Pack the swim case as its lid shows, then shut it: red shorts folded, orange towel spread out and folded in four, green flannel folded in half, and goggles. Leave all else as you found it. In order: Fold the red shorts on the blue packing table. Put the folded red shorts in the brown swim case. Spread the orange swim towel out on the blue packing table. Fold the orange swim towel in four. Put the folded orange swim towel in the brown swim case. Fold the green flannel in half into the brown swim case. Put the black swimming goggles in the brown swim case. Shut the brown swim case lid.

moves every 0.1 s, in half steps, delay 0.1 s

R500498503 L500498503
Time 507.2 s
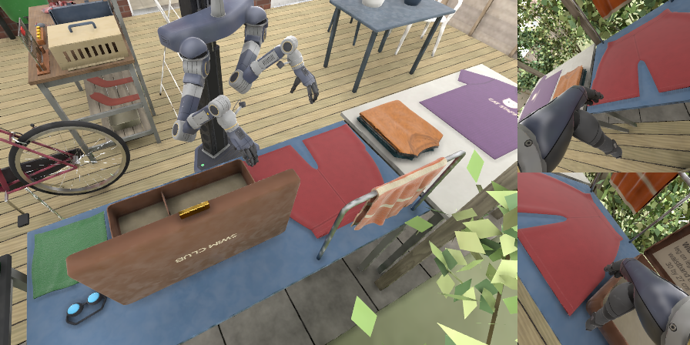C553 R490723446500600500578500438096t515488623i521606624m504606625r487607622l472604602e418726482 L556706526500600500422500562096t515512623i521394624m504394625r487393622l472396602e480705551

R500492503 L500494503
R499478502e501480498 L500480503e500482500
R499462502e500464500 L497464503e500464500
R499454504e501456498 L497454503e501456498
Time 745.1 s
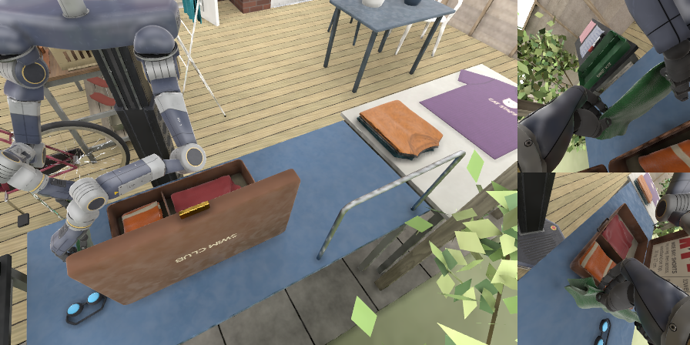C553 R357700365493597475588518545001t514536625i519555625m502549626r488547622l472586610e301689410 L376701328506599487589500545000t516460624i522445625m503451627r487453622l473451609e448674398

R551498516503500497500 L553498517503498500500
R553498517503500497500 L555498519
R549498516504500498500 L550498518
R530498511 L531498512
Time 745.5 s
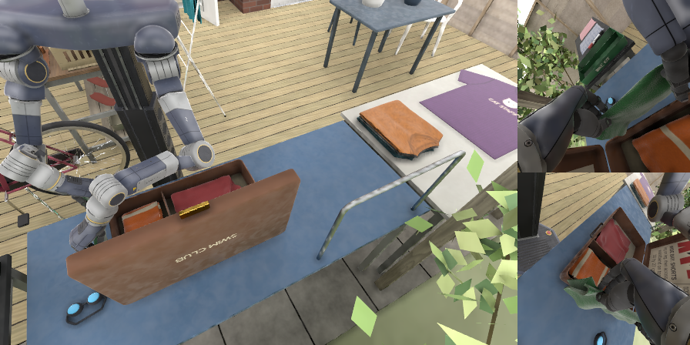C553 R369700368495597478588515545001t514536625i519555625m502549626r488547622l472586610e305688407 L387700331506599488589500546000t516460624i522445625m503451627r487453622l473451609e454677404

hold
hold
hold
hold
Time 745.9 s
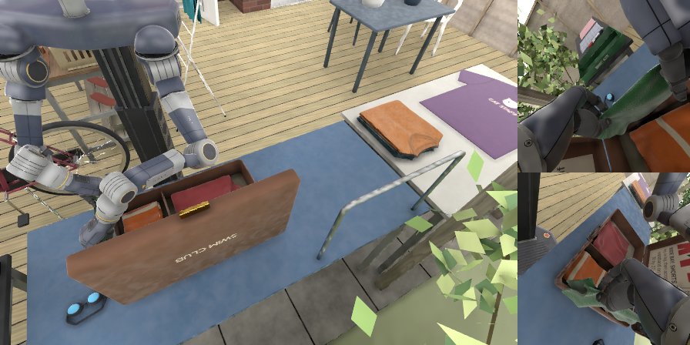C553 R371700369495598479588514546001t514536625i519555625m502549626r488547622l472587610e306688406 L390700332506599489589500546000t516460624i522445625m503451627r487453622l473451609e454677405

hold
R499500504
L499500502
hold
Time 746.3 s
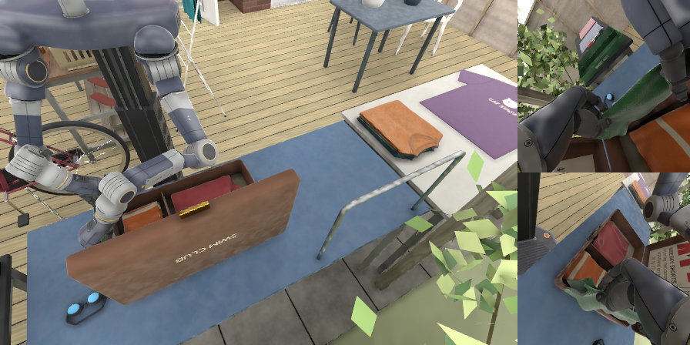C553 R371700369495598479588514546001t514536625i519555625m502549626r488547622l472587610e305688407 L390700332506599489589500546000t516460624i522445625m503451627r487453622l473451609e454677405

R499498502
hold
hold
hold
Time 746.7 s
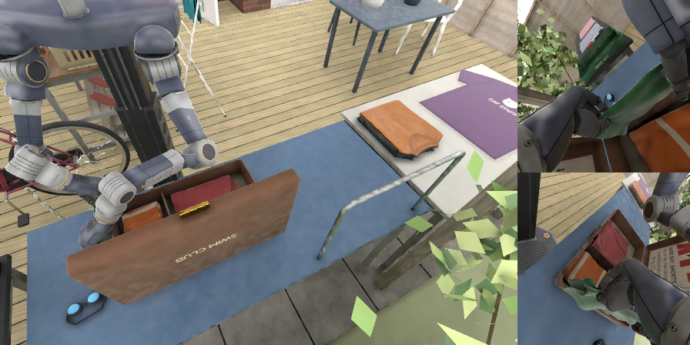C553 R371700369495598479588514546001t514536625i519555625m502549626r488547622l472587610e305688407 L390701332506599489589500546000t516460624i522445625m503451627r487453622l473451609e454677405

hold
hold
hold
hold
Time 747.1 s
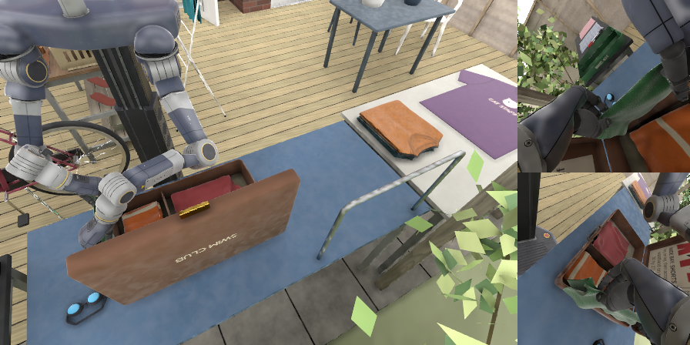C553 R371700369495598479588514546001t514536625i519555625m502549626r488547622l472587610e305688407 L390701332506599489589500546000t516460624i522445625m503451627r487453622l473451609e454677405

hold
hold
R514502501501500498500 L516500503498500499500
R527504501503500497500 L529502503
R529506503504500495500 L530506501
